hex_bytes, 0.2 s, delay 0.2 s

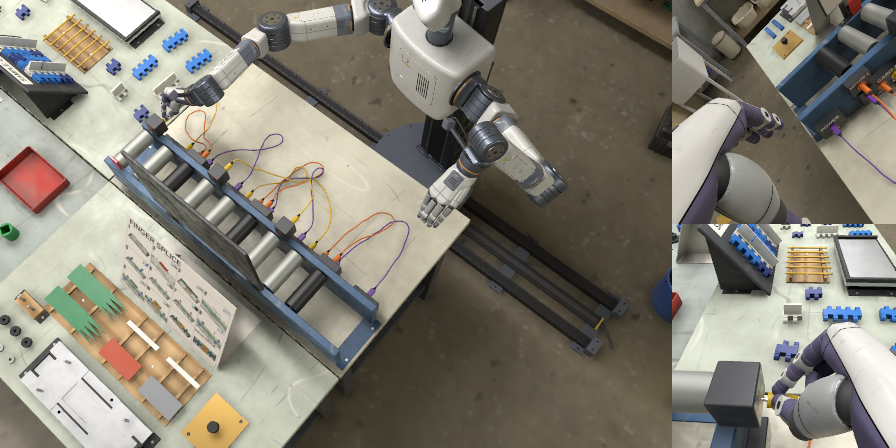R -584 1698 1065, -49 80 -35, -58 0 81, 0, tips 13 43 122, 17 55 125, 6 45 63, -10 43 56, -22 41 51. L 209 1462 655, 0 100 0, 76 0 65, 96, tips 15 12 123, 21 -106 124, 4 -106 125, -13 -107 122, -28 -104 102. Base. Camera 1880, -3 93 38, 100 3 0

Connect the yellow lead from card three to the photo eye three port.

8097FB80B800800800FFF7F07A78437ED851845800800800800800800800800800800800800800800800000800800800800800800800800800800800800800800800800800800
